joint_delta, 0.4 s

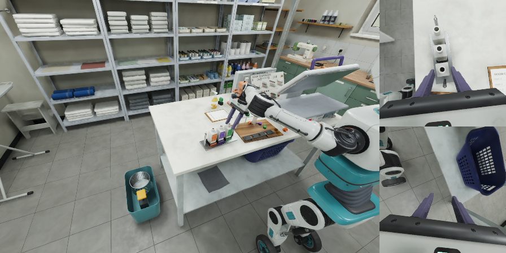R joints -43 18 23 130 -145 71 -72, 258 -360 728, 36 7 -93, 86 -41 30, 60. L joints 111 48 -120 82 -89 92 131, 509 423 976, -7 33 -94, 98 20 0, 53. Torso joints 377. Base. Camera -244 915 1610, 76 -21 -61, -25 -97 3

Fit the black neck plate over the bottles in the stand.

L526478539529543536538504 B500500500
